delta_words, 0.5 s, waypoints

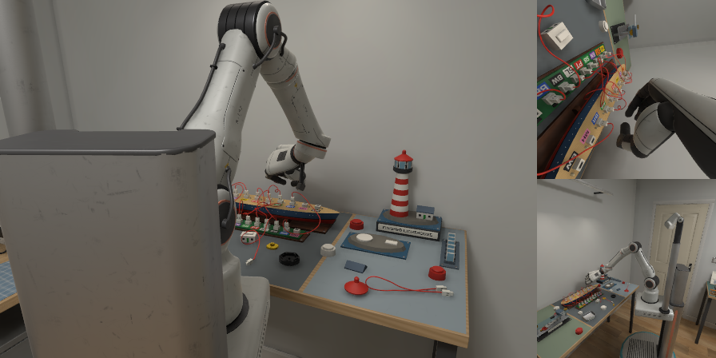R 66 392 1237, 29 68 67, -90 -5 44, 5, tips 24 48 155, 25 86 157, 9 62 105, -14 57 94, -30 56 85. Base. Camera 534, -1 29 96, 100 2 0

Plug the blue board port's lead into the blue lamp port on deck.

R right 5 down 23 away 7 tipaway 0 open 1t500500500i500499500m500500500r500500500l500500500 B500501500
